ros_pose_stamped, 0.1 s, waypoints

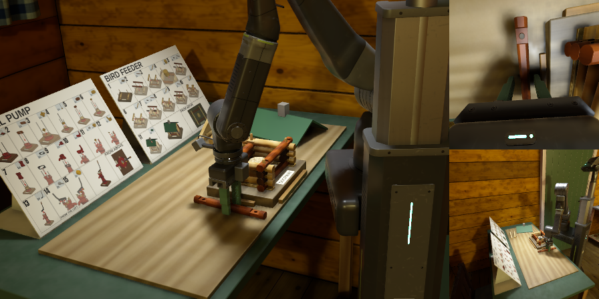R 2 369 29, 0 0 -100, 90 -44 0, 40. Base. Camera -1163 256 669, 92 10 -39, 8 -100 -6
pose: {position: {x: 0.0023, y: 0.3690, z: 0.0288}, orientation: {x: 0.848, y: 0.530, z: -0.001, w: 0.001}}
gripper: {position: 0.0401}
base: {forward: 0.0000, left: 0.0000, turn_left: 0.000}

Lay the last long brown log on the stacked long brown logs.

pose: {position: {x: 0.0020, y: 0.3694, z: 0.0290}, orientation: {x: 0.852, y: 0.524, z: -0.001, w: 0.000}}
gripper: {position: 0.0161}
base: {forward: -0.0001, left: 0.0000, turn_left: 0.000}
